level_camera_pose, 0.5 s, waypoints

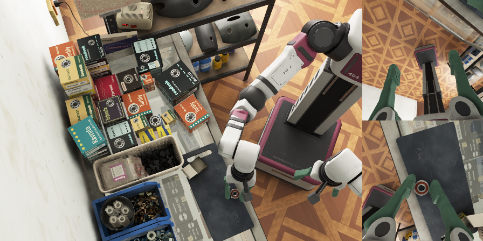R 180 1286 231, -6 92 -39, -99 0 17, 30. L 396 1136 236, 0 100 0, -91 0 42, 100. Camera 1336, 0 94 35, 100 0 0
R545821308494592461401500517030 L599784309500600500409500542100

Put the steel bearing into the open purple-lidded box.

R531816319494592462401500516026
